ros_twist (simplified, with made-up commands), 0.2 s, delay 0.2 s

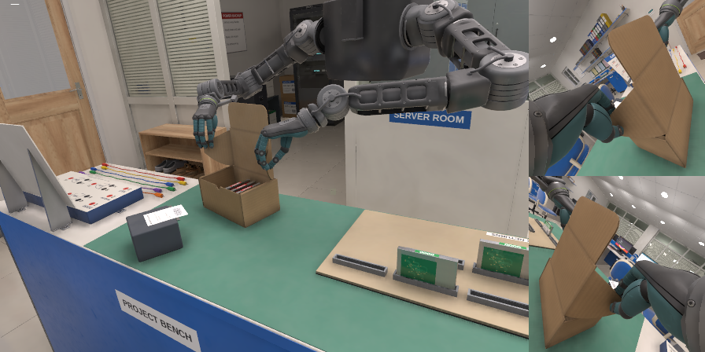R 581 -185 180, 27 27 -92, 66 64 39, 0, tips 14 37 124, 22 50 125, 4 54 125, -13 47 122. L 571 80 169, 29 -25 -92, -69 61 -39, 0, tips 14 -38 124, 21 -52 124, 4 -54 126, -13 -48 122. Base. Camera 1103 745 465, -57 -74 -36, -76 64 -10

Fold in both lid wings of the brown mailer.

right_twist: {linear: {x: 0.012, y: 0.037, z: 0.000}, angular: {x: 0.08, y: -0.04, z: 0.44}}
right_gripper: {position: 0.000}
right_thumb: {thumb_x: 0.005, thumb_y: 0.001, thumb_z: -0.002}
right_index: {index_x: 0.000, index_y: 0.000, index_z: 0.000}
right_middle: {middle_x: 0.000, middle_y: 0.000, middle_z: 0.000}
right_ring: {ring_x: 0.000, ring_y: 0.000, ring_z: 0.000}
left_twist: {linear: {x: 0.016, y: -0.034, z: -0.005}, angular: {x: -0.09, y: -0.04, z: -0.40}}
left_gripper: {position: 0.000}
left_thumb: {thumb_x: 0.000, thumb_y: 0.000, thumb_z: 0.000}
left_index: {index_x: 0.000, index_y: 0.000, index_z: 0.000}
left_middle: {middle_x: 0.000, middle_y: 0.000, middle_z: 0.000}
left_ring: {ring_x: 0.000, ring_y: 0.000, ring_z: 0.000}
cmd_vel: {linear: {x: 0.000, y: 0.000}, angular: {z: 0.00}}
